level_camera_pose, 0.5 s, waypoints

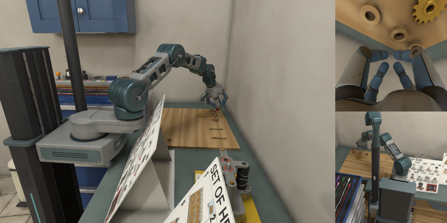R 313 404 1171, 42 85 32, 6 -37 93, 22, tips 0 -21 157, 20 0 157, 0 20 157, -20 0 157. Base. Camera 1292, 0 36 93, 100 0 0
R578601543542585532506463593022t500500500i500500500m500500500r500500500 B500500500

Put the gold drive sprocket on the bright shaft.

R584606569541585534501462593022t500500501
